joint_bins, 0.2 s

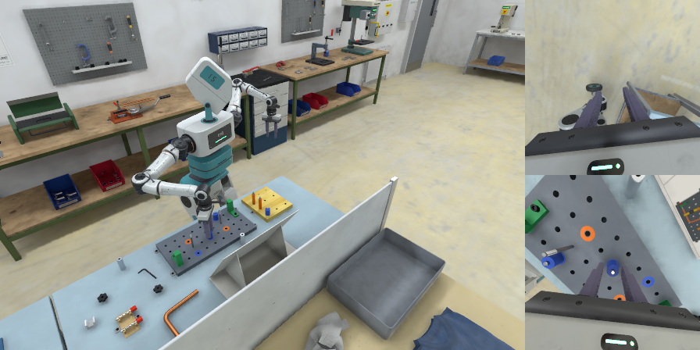R joints 65 79 -70 108 -96 87 -1, 397 -418 60, 0 0 -100, 49 -87 0, 42. L joints 51 132 -52 132 113 -78 106, 202 470 183, 0 0 -100, 98 17 0, 50. Torso joints 357. Base. Camera 1253 -1160 1147, -47 68 -56, 83 56 -2

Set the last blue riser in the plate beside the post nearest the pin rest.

139 113 135 129 131 147 129 103 128 128 128 128 128 128 128 100 128 128 128 128
